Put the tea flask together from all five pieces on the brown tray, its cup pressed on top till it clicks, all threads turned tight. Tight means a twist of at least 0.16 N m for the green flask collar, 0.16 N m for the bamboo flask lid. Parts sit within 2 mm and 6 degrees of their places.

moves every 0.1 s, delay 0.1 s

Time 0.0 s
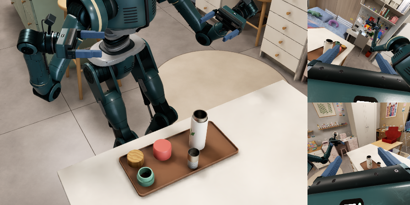C541 R461630468600507506506494400110e397694495 L553652528426507434434476571110e561701606

hold
R503510494500503502500 L499505492499499499500
R508524485500506506500 L497514480499498498500
R513540475501511510500 L495524467498496497500
R517553467502514513497 L494531457497495496500
R519560463503516514500 L493534452497494496500
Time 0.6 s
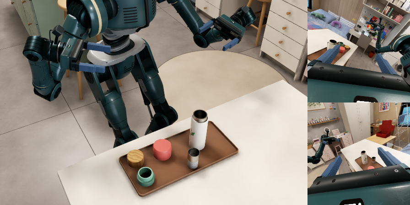C541 R465643461598518495495495400107e396696499 L552659518429508430430480569110e558702604

R519563461504517514483 L493535450497494496488
R518562462505517514500 L494535451497494495500
R517562462505518514476 L494536450497494495481e482502477
R517561463506518514500e506503499 L494535450497494495500e482500476
R517562463507518514489e512503494 L493536449498494495496e483497475
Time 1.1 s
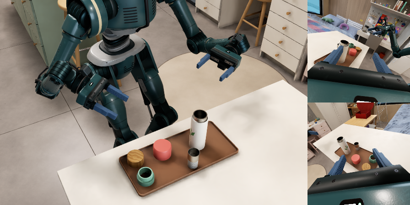C541 R475676441584543469466498406077e395700505 L548679491437510423423489563089e549704593

R516560464508517512500e517503490 L494535451498494494500
R516559465508517511500e522505488 L494535452498494494500
R513548471507515510500e523504489 L495528460498495496500
R509534479505511507500 L496520472499496497500
R505519488503506504500 L498511484499497498500
